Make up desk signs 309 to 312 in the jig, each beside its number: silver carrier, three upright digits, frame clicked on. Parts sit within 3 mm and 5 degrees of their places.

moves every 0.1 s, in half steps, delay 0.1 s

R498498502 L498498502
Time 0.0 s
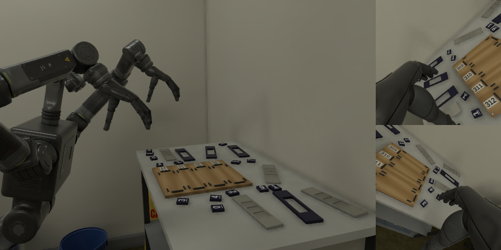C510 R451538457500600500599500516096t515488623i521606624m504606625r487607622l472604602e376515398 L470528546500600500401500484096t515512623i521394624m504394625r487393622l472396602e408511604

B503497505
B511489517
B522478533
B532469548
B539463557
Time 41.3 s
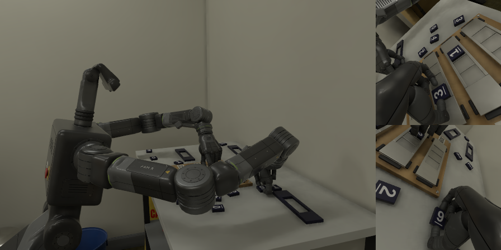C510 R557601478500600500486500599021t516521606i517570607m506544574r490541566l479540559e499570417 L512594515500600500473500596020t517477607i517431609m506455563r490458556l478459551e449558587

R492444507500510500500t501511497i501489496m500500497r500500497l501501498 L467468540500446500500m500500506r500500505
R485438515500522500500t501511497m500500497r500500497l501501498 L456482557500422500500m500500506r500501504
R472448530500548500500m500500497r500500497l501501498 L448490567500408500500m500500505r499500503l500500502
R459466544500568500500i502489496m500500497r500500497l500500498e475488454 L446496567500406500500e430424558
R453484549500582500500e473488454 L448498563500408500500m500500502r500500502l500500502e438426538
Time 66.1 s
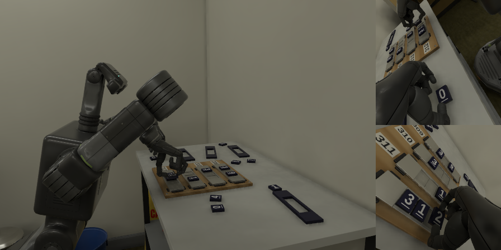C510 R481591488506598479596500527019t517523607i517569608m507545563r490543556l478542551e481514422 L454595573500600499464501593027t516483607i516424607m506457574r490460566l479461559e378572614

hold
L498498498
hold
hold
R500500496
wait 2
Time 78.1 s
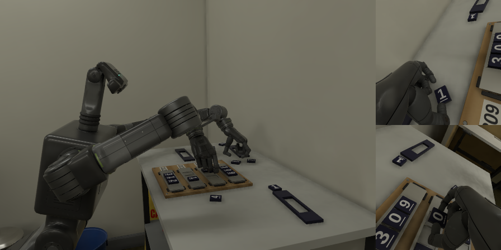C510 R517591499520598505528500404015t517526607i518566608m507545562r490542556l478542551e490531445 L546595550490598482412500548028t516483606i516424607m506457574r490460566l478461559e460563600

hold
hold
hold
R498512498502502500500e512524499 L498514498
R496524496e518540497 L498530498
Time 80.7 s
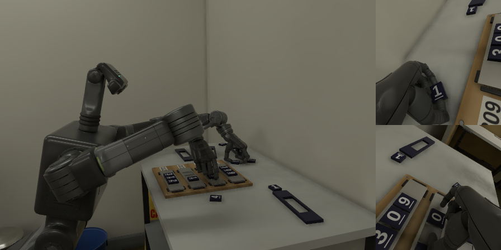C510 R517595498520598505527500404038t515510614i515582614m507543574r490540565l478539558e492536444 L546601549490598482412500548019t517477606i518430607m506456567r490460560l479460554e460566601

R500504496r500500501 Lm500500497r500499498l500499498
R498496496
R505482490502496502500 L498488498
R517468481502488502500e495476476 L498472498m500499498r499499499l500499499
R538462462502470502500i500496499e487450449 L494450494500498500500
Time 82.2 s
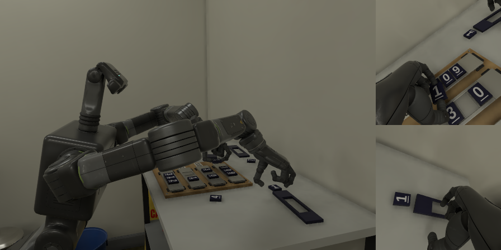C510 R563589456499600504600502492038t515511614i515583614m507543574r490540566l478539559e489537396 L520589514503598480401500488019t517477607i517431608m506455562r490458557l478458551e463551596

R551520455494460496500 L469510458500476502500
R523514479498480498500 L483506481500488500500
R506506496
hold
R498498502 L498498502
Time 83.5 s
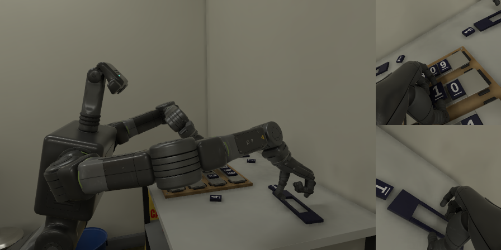C510 R573594448499600500599501517038t515511614i515583614m507543574r490540566l478539559e489545391 L515591506506598480404500473019t517477607i517431608m506455562r490458557l478458551e471548587

R496514500 L498510500
R496528502500498498500 L498524500500502500500
R498534500 L498526500
R500522500e502504502 L498518500
R498510500e502498504 L498508500
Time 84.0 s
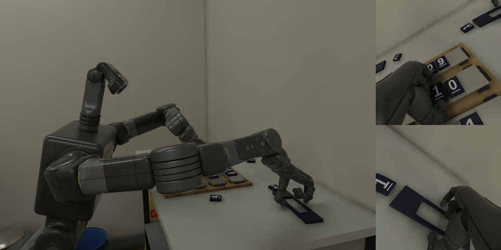C510 R573599448500600500598500518038t515511614i515583614m507543574r490540566l478539559e489547390 L515595506505598480403500474019t517477607i517431608m506455562r490458557l478458551e471550587

Re502498504
hold
hold
hold
R498504500t500503496i500497496 Lt500492498i502509497r500499499
R498506500t501505494i501495494 Lt500497499i501503499r500500499
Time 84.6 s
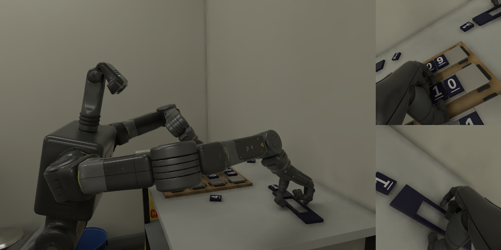C510 R573599448500600500598500518037t515511613i515583614m507543574r490540566l478539559e489547391 L515596506505598480403500474019t517477607i517431608m506455562r490458556l478458551e471551587

R498506500i501495495 Lt500501500i500499500r500501500
Rt501504497i501496497 L498496500t500502500r500500501
Rt500502500i500499500 L496486500t500503500i499498500
Rt500506500i500495500m500500498r500500498l501500499 L498476502t500503500i500498500
Rt500510498i501491498m500500497r500500497l501501497 L499464510500502500500t499504500i499495500m500500502r500501501l500501501
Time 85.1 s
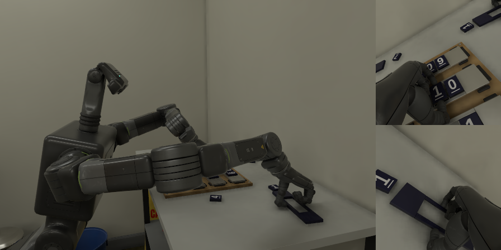C510 R573601448500600500598500518030t516516608i516578608m507543574r490540566l478539559e489547390 L515595506506598480403500474023t517480607i517428608m506455562r490458557l478458551e471550587

R498494500t501511498i502489497m500500497r500500497 L503462524502506502500t499502500m500501506r500500503
R498480502m500500497r500500497l501500497 L511468555504514502500m500502507r500500504l501502505
R498464502t501511497i502488496m500500497r500500497l500500498 L519480585508522502500m500501507r500501503l501501503e442510565
R493446510m500500497r500500497l500500498 L523490614510530501500m500500505r500500502l501502504e423516575
R487440517m500500497r500500497l500501498 L526496628512534501500m500499504r500500502l501502503
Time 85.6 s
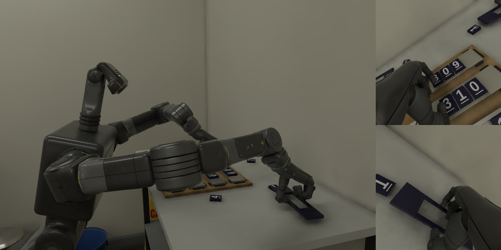C510 R573596448500600500598500518028t516518607i516577608m507544569r490540561l479540555e489546391 L518588519502599484401499485027t516482607i516424608m506457571r490459561l479460555e464549595

R474450538498498500500 L528498636514536501500r500500502
R462468558m500500497r500501497l500501498 L530498638514538499500r500500502l500500502
R449486577500496500500 L530498638514538497500r500500502
R440494589e508480533 L528500638514536497500e444520531
R436498594500496500500m500501498r500501499l500501499e510478541 L528498638514536497500r500501501l500499501e457512521
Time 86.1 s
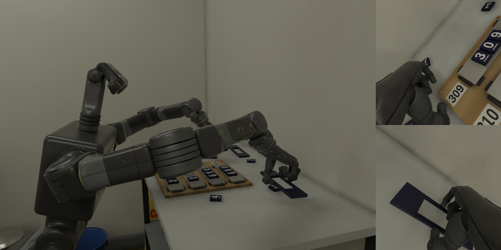C510 R564588462500600500598500519028t516518607i516577608m507544565r490541557l478541552e489541394 L525588554499600495401500517027t516482607i516424608m506456574r490459564l479462559e444556610

R436498594500496500500e511480549 L528496638514538495500r500501501e469510514
R438500594500494502500e511484553 L528498636514538495500e486512507
R438496594r499501499 L528498634514538493500r500501501e498508502
R438498592502496500500 L526498634514538493500
R436498592502496500500 L526496636515538491500
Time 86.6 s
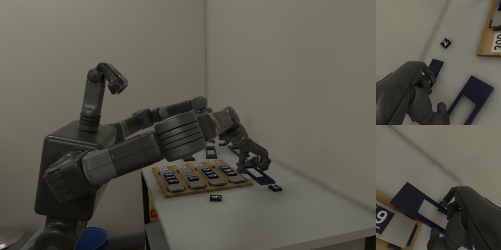C510 R549588486500600500597500523028t516518607i516577608m507545563r490542556l478542551e491535406 L533588589503600505412500547027t516482607i516424608m506456574r490460566l478461559e437559614

R441498587500496500500 L524500628513534491500
R445500583500496500500e504488568 L525504620513532491500
R452504571500496500500e502492560 L522512606510528493500
R458508560e501494556 L516520591508526495500
R467510544502498500500 L512522567508518495500
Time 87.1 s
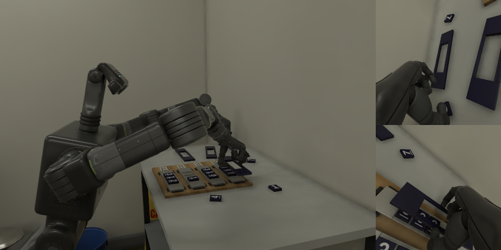C510 R535589507500600500597500526028t516518607i516577608m507545563r490542556l478542551e493532422 L540590621512599512428501569027t516482607i516424608m506456574r490460566l478461559e447559609

R478510527 L506524540506512496500
R489506511 L501516518
L498506504
R498498498
hold
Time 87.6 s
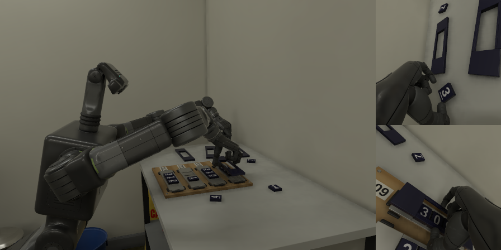C510 R532591513500600500596500527028t516518607i516577608m507545563r490542556l478542551e493532427 L542595629515598514434500575027t516482607i516424608m506456574r490460566l478461559e456559603

hold
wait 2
R498498496 L496496494
R498498494
L496496496
hold
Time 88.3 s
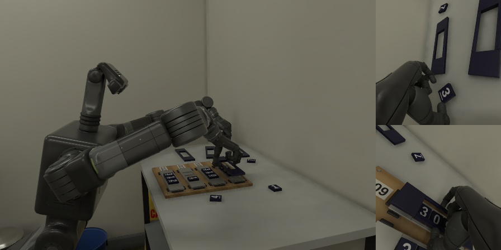C510 R532591512500600500596500527028t516518607i516577608m507545563r490542556l478542551e493532427 L542595628515598514433500575027t516482607i516424608m506456574r490460566l478461559e455559604

hold
R498506498498500500500 L494508496500500498500t500497500i500503500
R498514500496500500500 L494520494i500503499
R498518500 L494526496i500502500
R498514500 L496522496t500498499i500503499
R498510496 L496514496t501494498i501507498m500500497r500500497l501500498
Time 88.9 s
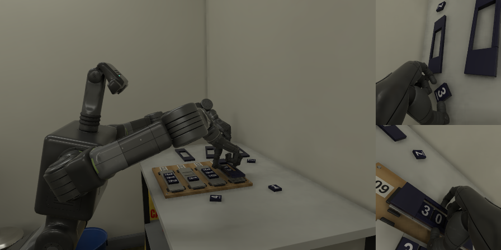C510 R532594513500600498596500527028t516518607i516577608m507545563r490542556l478542551e493533428 L541598628515598514433500575023t516480607i516426608m506456574r490460566l478461559e453562606

R498504496 L498508496t500501500i500501500m500500501r500499500l501500500
R498500498 Lt500502501i499497501m500500501r500500501l500500501
Li499496501
hold
hold
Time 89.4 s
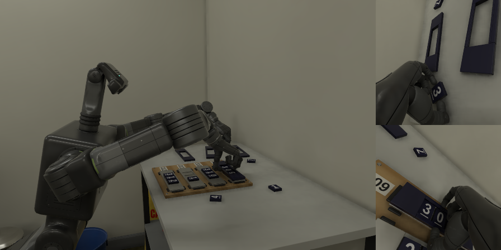C510 R532595512500600499596500527028t516518607i516577608m507545563r490542556l478542551e494534428 L541601628516598514433500575023t516479607i517427607m506456574r490460566l478461560e453563606

Rt501506499i501494498 Lt501495500i501505501
R498494498t500501500i500499500
R498492498t500499500i500501500 Li501505500
R498488498t500498500i500501500 Lt500498500i500505500
R498484498t499498501i499501501 Lt500501499i500502499
R498480498t499497503i499502503 Lt500497498i501505498m500500498r500499498l501500498
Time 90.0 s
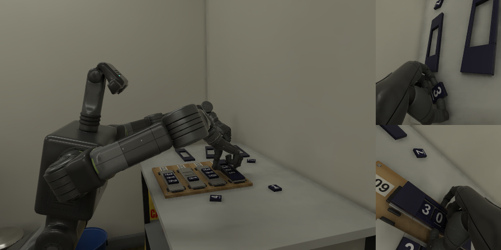C510 R532594512500600499596500527031t516515608i516579608m507545563r490542556l478542551e494534428 L541601628516598514433500575016t517475607i517433608m506456574r490460566l478461560e453563606

Rt498496504i499503504 Lt501492497i502509496m500500497r500500497l501500497
Rt499498503m500499505r500498503l500500502 Lt501490497m500500497r500500497
Rt500499501i500500501m500499506r500498506l501498505 Lt501489497i502511496m500500497r500500497l501500497
R498498498m500500506l501497504 Lt500493498i501508498m500500497r500500497
Rm500500506l501498504 Lt500496499i500506499m500500497r500500497l500500498
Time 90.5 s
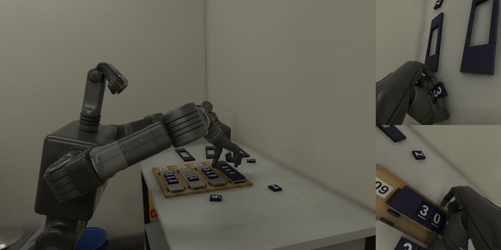C510 R532592512500600499596500527036t515512611i515582613m507544568r490540560l478540555e493533428 L541601628516598514433500575015t517474607i518434608m506456570r490460562l479461556e453563606

R500496494t501506495i501495495m500500506r500500505l500499504 Lt500496498m500500497r500500497l500500498
R505496488t502512495i502489495 Lm500500497l500500498
R505496486i502490496 Li501506498m500500497r500499497l500499498
Rt500503498i500497498m500500499 Lt500495498i501507497m500500497l500499498
Rt500498500i500499500m499500500 Lt500494498m500499498
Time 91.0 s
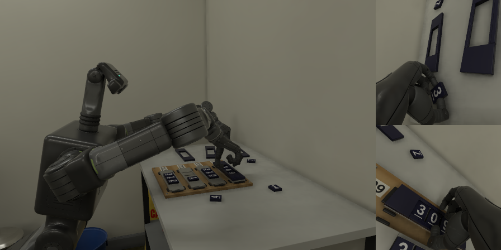C510 R533592511500600499596500527020t517523607i517571607m507544574r490540566l478539559e493533427 L541601628516598514433500575015t517474607i517434608m506456565r490460558l479460553e453563606

Rt501500500i500498501 Lt500493497i501508497m500499498r499499499l500499499
R498500498t500502500
Rt500501500i500499500 Lt500492497i502509496r500499499l500499499
R498502498t500505499i501495498m501500499r500500499l501500499 Lt500491496i502511495r500498499
R498502498t500502500i500499500m501500500r501500500l501500500 Lt500489496
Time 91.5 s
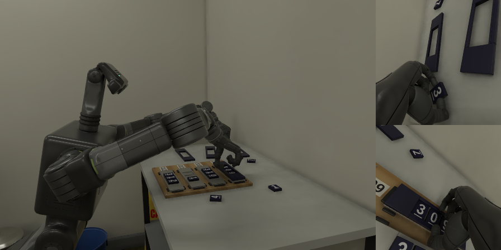C510 R533592511500600499596500527019t517523606i517569608m506543574r490540566l478539559e493533426 L541601628516598514433500575015t517474607i517434608m506455563r490458556l478459551e453563606

R498508498t500502500i500498500
R498516498t500499501i500502501r500500501l500500501
R496522498t500499500i500502500 Lt501491497i502510496
R496526498e503508508 Lt500495497i501507497
R496532496498500500500t500499501 Lt500496498i501506498
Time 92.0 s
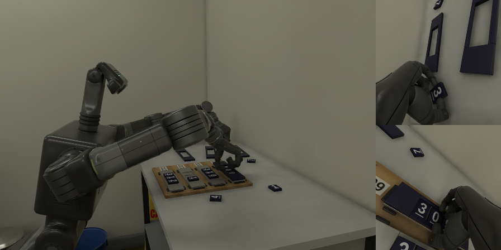C510 R533594511501600499596499527015t517526605i517568606m507543574r490540566l479539560e494535426 L541601628516598514433500575015t517474607i518434608m506455563r490457556l478458551e453563606

R496534496i499502503
R496536496t500498503i499503503
Rt501500502i500500502m500500499r500500499l500500499
Rt501503502i500497501m500500497r500500497l501500498
R498534496t501505501i501494500l501500497
